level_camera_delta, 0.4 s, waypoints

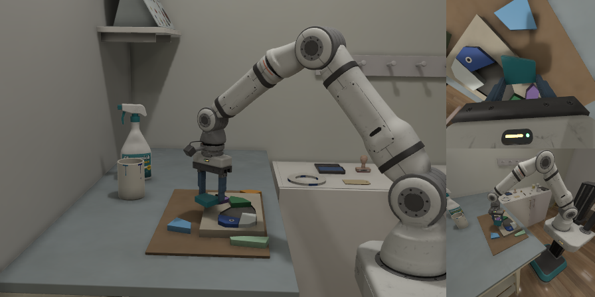R -27 429 1317, -1 100 0, -77 -1 64, 63. Base. Camera 509, 0 22 98, 100 -1 0

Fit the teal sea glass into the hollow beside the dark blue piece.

R554508474499441500496 B500500500
